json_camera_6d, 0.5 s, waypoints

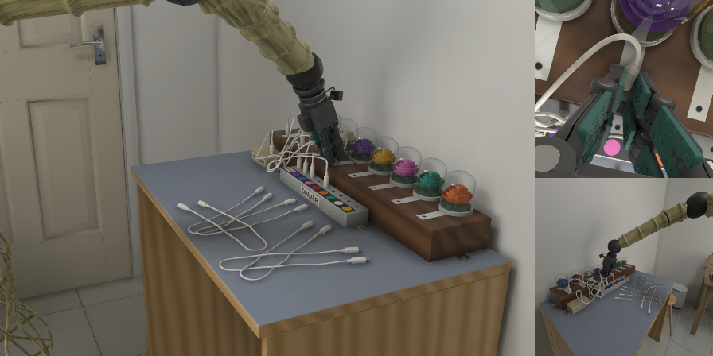R 158 -58 1560, 33 81 48, 42 33 -85, 11. Base. Camera 591, 1 -94 -35
{"arm": {"position": [0.158, -0.058, 1.560], "rotation": [0.844, -0.480, 0.237, 0.423, 0.326, -0.846], "gripper": 0.011}, "base": [0.000, 0.000, 0.000]}

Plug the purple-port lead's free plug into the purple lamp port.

{"arm": {"position": [0.149, -0.058, 1.555], "rotation": [0.893, -0.299, 0.335, 0.426, 0.325, -0.844], "gripper": 0.000}, "base": [0.000, 0.000, 0.000]}
